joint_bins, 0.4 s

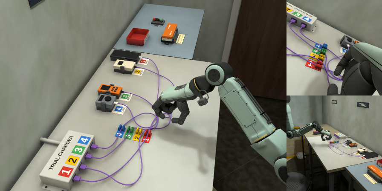R joints 7 2 118 23 -85 -19, 554 46 905, 2 15 -99, 94 32 6, 12, tips 23 34 129, 23 78 131, 8 53 90, -13 48 80. Torso joints 675. Base. Camera 84 643 1620, 56 -55 -62, -70 -71 1

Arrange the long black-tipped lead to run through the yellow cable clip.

150 134 120 129 132 126 26 128 128 128 128 128 128 128 128 128 128 128 128 128 128 128 128
